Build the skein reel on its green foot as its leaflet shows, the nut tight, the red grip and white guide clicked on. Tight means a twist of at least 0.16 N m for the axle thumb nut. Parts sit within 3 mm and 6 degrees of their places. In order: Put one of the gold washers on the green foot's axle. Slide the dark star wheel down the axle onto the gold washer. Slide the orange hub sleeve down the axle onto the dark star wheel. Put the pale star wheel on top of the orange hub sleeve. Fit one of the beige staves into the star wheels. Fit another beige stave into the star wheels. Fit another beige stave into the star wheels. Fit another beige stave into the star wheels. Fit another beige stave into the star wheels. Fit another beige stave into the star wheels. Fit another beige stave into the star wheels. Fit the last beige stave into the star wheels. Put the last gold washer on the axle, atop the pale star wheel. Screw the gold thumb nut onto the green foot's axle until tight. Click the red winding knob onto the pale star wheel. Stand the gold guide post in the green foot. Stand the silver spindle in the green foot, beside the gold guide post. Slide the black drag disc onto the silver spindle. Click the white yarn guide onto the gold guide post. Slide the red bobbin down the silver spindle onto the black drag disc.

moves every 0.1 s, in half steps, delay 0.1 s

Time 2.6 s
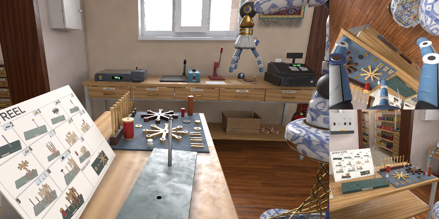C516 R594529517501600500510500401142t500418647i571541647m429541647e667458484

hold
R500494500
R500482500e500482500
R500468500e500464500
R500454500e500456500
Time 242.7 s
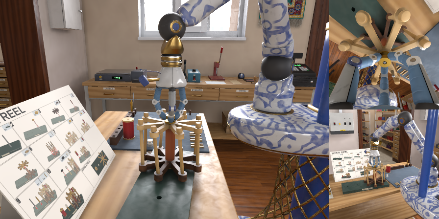C516 R507553411500600500498500600019t500485646i516508645m484510646e575451431

R504498500500538500500
R504498500500540500500
R504496500500540500500
R506496501500540500500
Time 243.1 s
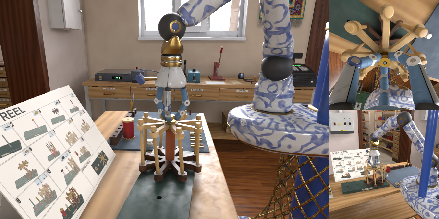C516 R506553411500600500528500596019t500485646i516508645m483510646e576452429

R506498501498540499500
R504498500499528497500
hold
R506496499500502500500
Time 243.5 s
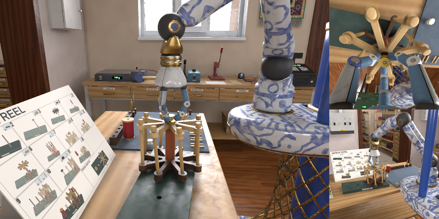C516 R506553411500600500552500585019t500485646i515508645m483510646e576452427

hold
hold
R502498501500500500500
hold
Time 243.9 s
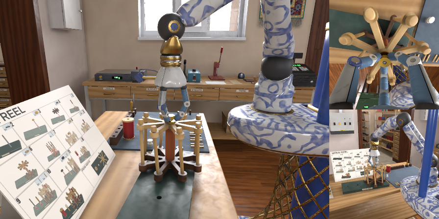C516 R506553411500600500553500585019t500485646i516508645m483510646e576452427

Ri474490484
R503498499
hold
R502498501500500500500
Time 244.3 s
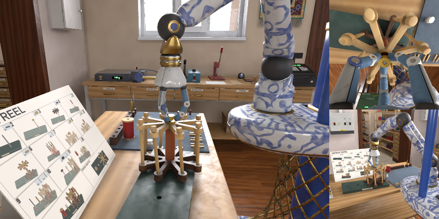C516 R506553411500600500554500584019t500485646i515509645m483509646e576452427

hold
hold
hold
R506498499t500513494i485493492m517490491
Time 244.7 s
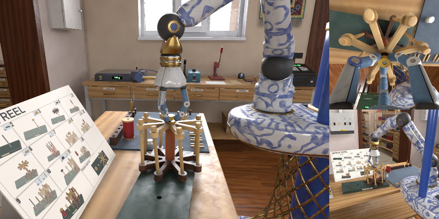C516 R506553412500600500554500584019t500485646i514509645m482509646e576453427

R508498498t500502499i497499499m503498499
Rt500499500i501500500m500501500
R506498499501490498500t500499500i501501500m499501500
R506498499501450498500t500499499i500501499m498501500
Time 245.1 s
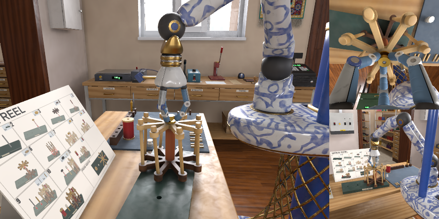C516 R506553412500600500554500584022t500482647i516510646m482509646e577452427

R503498499500408500500t500499499i500502499m497501500
R502498501500388500500t500495499i503502499m496502500
R500498500500386500500t500494500i504502500m498502500
R500500500500388500500i505501500
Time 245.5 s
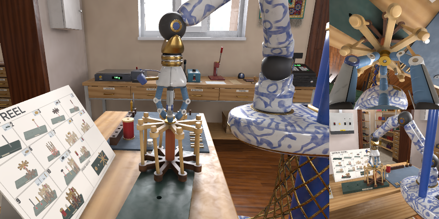C516 R507553411500600501500499600028t500479646i518512646m479510646e575451431

R500500500500388500500i502500501m500501500
R500500500500386500500
R500498500500386500500m500501500
R502498501500388500500
